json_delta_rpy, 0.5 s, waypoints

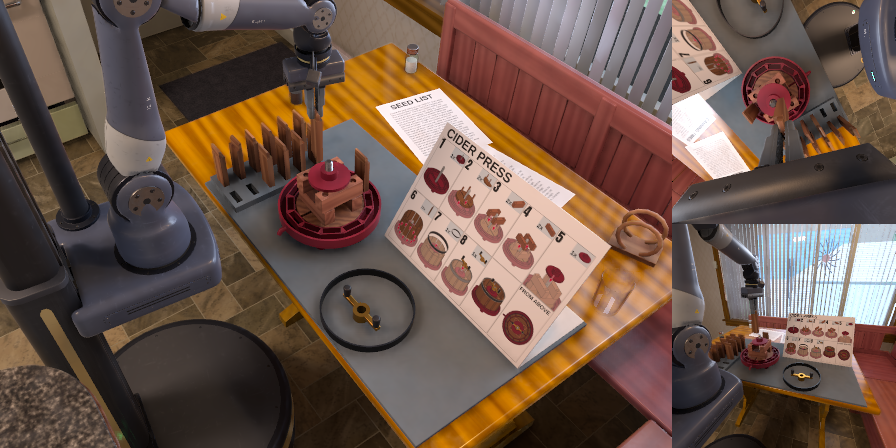R 439 21 1077, 0 1 -100, -99 17 0, 7. Base. Camera -15 -916 1862, 32 60 -73, 88 -48 0

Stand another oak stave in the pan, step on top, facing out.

{"arm": {"position": {"x": 95.9, "y": -42.6, "z": -42.8}, "rotation": {"roll": -0.1, "pitch": -0.1, "yaw": -14.6}, "grip": 0.00}, "base": {"forward": -0.2, "left": 0.0, "turn_left": 0.0}}
